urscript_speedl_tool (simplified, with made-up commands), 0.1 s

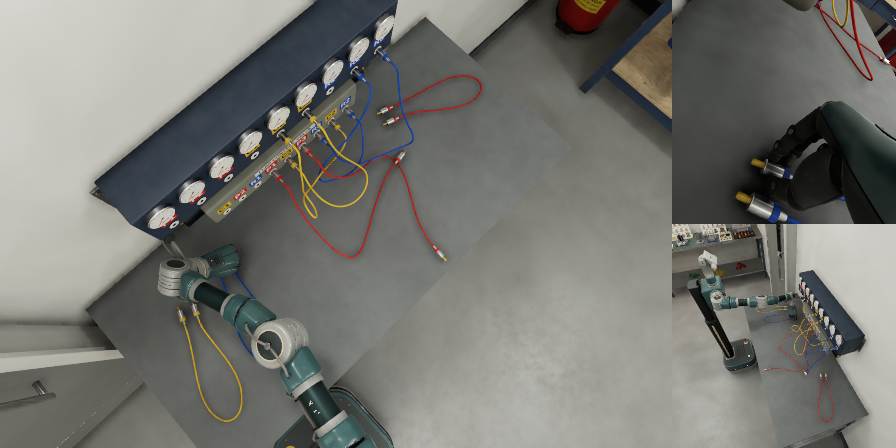R -306 1307 207, -2 99 11, 90 -3 44, 12, tips 14 28 125, 24 53 126, 6 56 125, -10 40 65, -21 39 59. Base. Camera 1322, 0 97 22, 100 0 0

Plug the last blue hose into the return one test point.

speedl(in_tool([0.006, -0.005, -0.018, 0.00, 0.00, 0.00]), a=5)
rq_move(255)
set_thumb([0.005, 0.035, -0.015])
set_index([-0.006, -0.019, -0.004])
set_middle([-0.005, -0.024, -0.006])
set_ring([0.000, 0.000, 0.000])
set_little([0.000, 0.000, 0.000])
set_base([0.000, 0.000, 0.00])
